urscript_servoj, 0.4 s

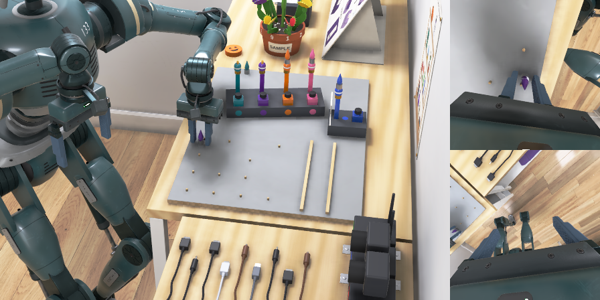R joints 128 50 -101 114 -60 97 -116, 368 -195 1089, 0 0 -100, 0 -100 0, 110. L joints 37 64 -51 135 -112 98 -9, 305 245 828, -1 0 -100, -95 -32 1, 30. Torso joints 344. Base. Camera 1330 -985 1967, -49 64 -59, 80 60 -1
servoj([2.2373, 0.8671, -1.7598, 1.9879, -1.0503, 1.6978, -2.0284]) # right
rq_move(0) # right
servoj([0.6413, 1.1099, -0.8837, 2.3578, -1.9532, 1.7058, -0.1618]) # left
rq_move(185) # left
set_torso([0.344])
set_base([0.000, 0.000, 0.0000])

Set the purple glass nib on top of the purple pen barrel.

rq_move(228) # left
set_base([0.000, 0.000, 0.0002])
